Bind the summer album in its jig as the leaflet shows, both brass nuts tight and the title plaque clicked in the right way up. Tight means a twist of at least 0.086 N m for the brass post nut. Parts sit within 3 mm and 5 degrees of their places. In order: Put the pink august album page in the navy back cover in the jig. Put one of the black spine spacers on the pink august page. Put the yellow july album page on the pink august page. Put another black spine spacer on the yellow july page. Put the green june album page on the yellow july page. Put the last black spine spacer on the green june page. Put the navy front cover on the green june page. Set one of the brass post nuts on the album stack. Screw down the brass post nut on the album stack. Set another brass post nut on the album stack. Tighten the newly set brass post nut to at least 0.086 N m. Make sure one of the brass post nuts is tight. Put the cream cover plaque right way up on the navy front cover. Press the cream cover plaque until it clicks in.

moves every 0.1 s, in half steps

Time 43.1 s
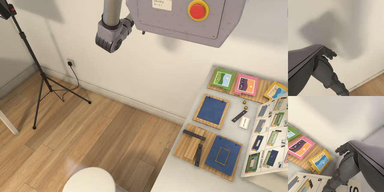C546 R660663429500600500548500588096t515488623i526605624m505606625r484606622l460602603e614605334 L500663550500600500452500412096t515512623i526395624m505394625r484394622l460398603e459620453

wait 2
Rr501490501l500498501
Rr504458494l505476507
Rr505436467l511447495
Rr504448447l512439467
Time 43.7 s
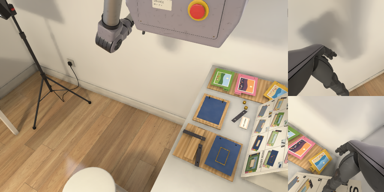C546 R660663429500600500548500588096t515488623i526605624m505606625r488564615l466577610e614605334 L500663550500600500452500412096t515512623i526395624m505394625r484394622l460398603e459620453

Rr501476456l508460453
Rr500496478l502488464
Rr500499493l499501484
Rr500500495l500501494
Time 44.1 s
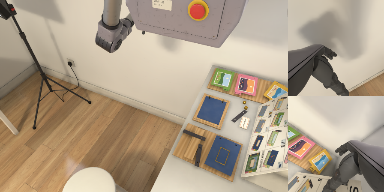C546 R660663429500600500548500588096t515488623i526605624m505606625r489539570l473537563e614605334 L500663550500600500452500412096t515512623i526395624m505394625r484394622l460398603e459620453

B500504502
Rl500500498 B500514507
Rr500500499 B500528515
B500542522
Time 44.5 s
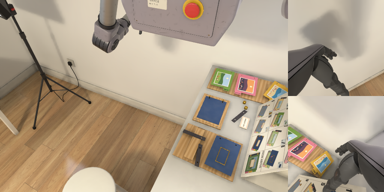C546 R655663434500600500546500589096t515488623i526605624m505606625r489540567l473538560e611605339 L492663551500600500454500411096t515512623i526395624m505394625r484394622l460398603e452620454

B501552527
B502558530
B503563533
B504561533
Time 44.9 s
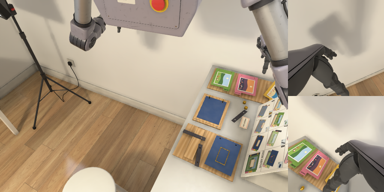C546 R633663454500600500539500592096t515488623i526605624m505606625r489540566l473538560e594605358 L462663559500600500461500408096t515512623i526395624m505394625r484394622l460398603e426620459

B504557530
B503551527
B502541521
B501527514
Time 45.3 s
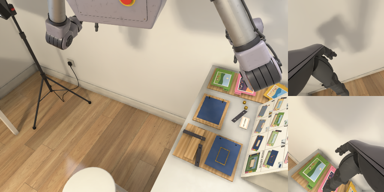C546 R604663477500600500530500595096t515488623i526605624m505606625r489540566l473538560e578605375 L424663566500600500470500405096t515512623i526395624m505394625r484394622l460398603e402620463

B501512507
hold
hold
hold
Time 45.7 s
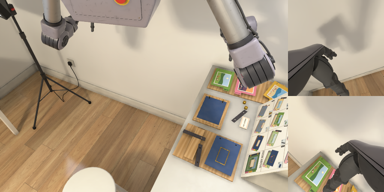C546 R602663480500600500529500596096t515488623i526605624m505606625r489540566l473538560e576605378 L420663566500600500471500404096t515512623i526395624m505394625r484394622l460398603e399620463

hold
hold
hold
R500502500 L500502500
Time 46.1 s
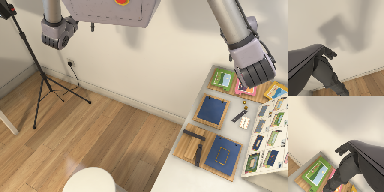C546 R602663480500600500529500596096t515488623i526605624m505606625r489540566l473538560e576605378 L420663566500600500471500404096t515512623i526395624m505394625r484394622l460398603e399620463

R500512500e500512500 L500512500e500512500
R500528500e500528500 L500528500e500530500
R500544500e498542500 L500544500e500542500
R500552500e494550503 L500552500e502544500
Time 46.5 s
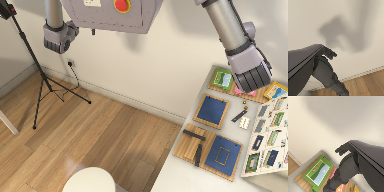C546 R602669480500600500529500596096t515488623i526605624m505606625r489540566l473538560e575611378 L420669566500600500471500404096t515512623i526395624m505394625r484394622l460398603e400625463

R500550500e494546503 L500548500e502544500
R500546500e496544501 L500546500e502542500
R500542500e500542500 L500542500e500542500
R500530500e508536497 L500532500e496540501
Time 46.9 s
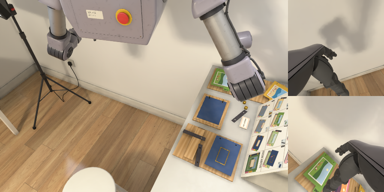C546 R602680480500600500529500596096t515488623i526605624m505606625r489540566l473538560e574621378 L420680566500600500471500404096t515512623i526395624m505394625r484394622l460398603e400634463

R500514500e511520494 L500514500e494528501
hold
hold
hold
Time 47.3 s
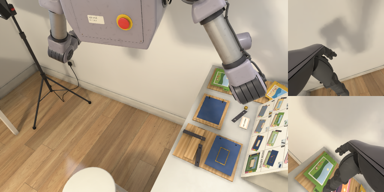C546 R602681480500600500529500596096t515488623i526605624m505606625r489540566l473538560e576623378 L420681566500600500471500404096t515512623i526395624m505394625r484394622l460398603e399638463

hold
R506502499500510500500t500501500i500499500m500499500
R516502496500524500500t500504501i500496501m500495500
R524504495500538500500t500508501i499492501m500492500
